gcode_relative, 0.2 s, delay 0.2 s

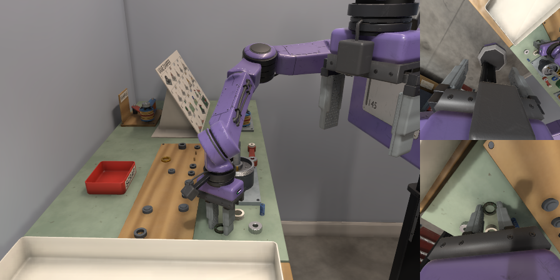R 518 27 5, 0 0 -100, 73 -68 0, 31. L 374 282 333, 0 0 -100, 38 -92 0, 94. Base. Camera 616 648 500, -11 -91 -41, -99 14 -3

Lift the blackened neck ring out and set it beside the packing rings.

T1 G91 G1 X0.0 Y0.4 Z-0.2 A0.0 B0.0 C0.0 S44.8
